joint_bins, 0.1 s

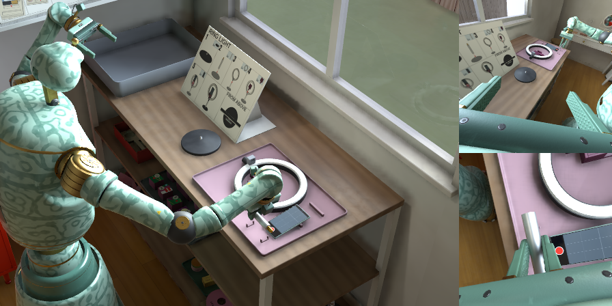R joints 69 53 -44 69 -136 120 -125, 567 -406 880, 1 33 -94, 100 4 3, 21. L joints 14 61 45 109 -93 112 -76, 404 394 1130, 45 -81 -38, -88 -46 -6, 110. Torso joints 251. Base. Camera -226 -1600 2328, 39 66 -64, 86 -51 0

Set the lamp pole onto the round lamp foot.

128 128 127 128 129 128 128 0 128 128 128 128 128 128 128 255 128 128 128 128
